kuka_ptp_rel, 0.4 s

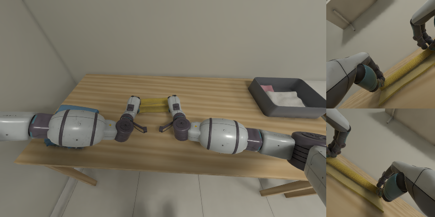R joints 77 40 -87 112 -32 -70 94, 753 -56 823, 71 0 -71, 71 9 70, 0, tips 24 51 152, 31 72 155, 6 66 153. L joints 98 49 -114 114 -30 -73 113, 748 159 824, 71 1 -70, -70 7 -71, 0, tips 21 -52 153, 30 -63 154, 6 -62 155. Torso joints 443. Base. Head 0 49. Camera 212 0 1395, 66 0 -75, 0 -100 0

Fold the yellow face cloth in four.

R: GRIP(29.4)
R: SET_thumb({thumb_x -4.3, thumb_y -42.0, thumb_z 11.3})
R: SET_index({index_x 1.3, index_y 32.6, index_z 7.9})
R: SET_middle({middle_x -1.2, middle_y 24.2, middle_z 4.0})
L: GRIP(25.4)
L: SET_thumb({thumb_x -3.5, thumb_y 46.6, thumb_z 12.8})
L: SET_index({index_x 1.0, index_y -33.8, index_z 9.1})
L: SET_middle({middle_x -0.7, middle_y -28.5, middle_z 6.4})
